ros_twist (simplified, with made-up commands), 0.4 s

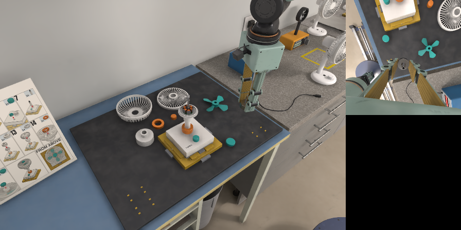R 264 -634 119, -1 0 -100, -39 -92 0, 41. Camera 850 -235 689, -40 -60 -69, -82 57 -2

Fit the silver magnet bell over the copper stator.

twist: {linear: {x: 0.178, y: -0.037, z: 0.139}, angular: {x: -0.01, y: 0.00, z: 0.28}}
gripper: {position: 0.036}
